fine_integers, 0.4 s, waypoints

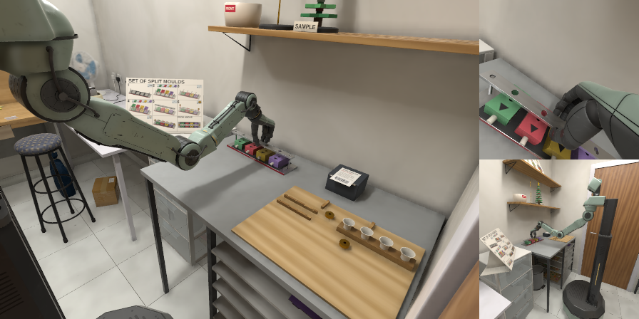R 848 47 80, 4 0 -100, 100 -4 4, 22, tips 20 36 148, 30 77 150, 9 77 150, -14 51 67. Base. Camera -36 -655 594, 64 60 -48, 70 -71 3
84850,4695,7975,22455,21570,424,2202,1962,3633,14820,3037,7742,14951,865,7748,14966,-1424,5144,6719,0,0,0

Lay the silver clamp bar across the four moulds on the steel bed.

84860,4697,7673,22451,21566,429,704,2255,6224,13883,2890,6504,14573,714,6520,14493,-1427,5147,6711,3,3,2
